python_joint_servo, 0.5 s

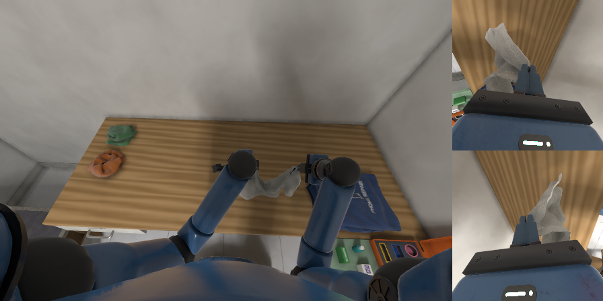R joints 14 -1 139 11 -106 -95, 462 -267 1161, 53 6 -84, -85 6 -53, 3. L joints -42 11 122 -15 -104 -58, 468 -55 1162, 53 -12 -84, 85 0 53, 4. Torso joints 841. Base. Head 3 54. Camera 103 2 1757, 58 3 -81, 5 -100 0
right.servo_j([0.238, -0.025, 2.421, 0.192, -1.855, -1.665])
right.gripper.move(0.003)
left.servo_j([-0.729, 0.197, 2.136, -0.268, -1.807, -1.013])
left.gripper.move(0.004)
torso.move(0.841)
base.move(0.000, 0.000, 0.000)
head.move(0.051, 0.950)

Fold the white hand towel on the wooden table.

right.servo_j([0.238, -0.025, 2.421, 0.192, -1.854, -1.663])
right.gripper.move(0.001)
left.servo_j([-0.728, 0.197, 2.135, -0.267, -1.806, -1.016])
left.gripper.move(0.003)
base.move(0.000, 0.001, 0.000)
head.move(0.050, 0.950)
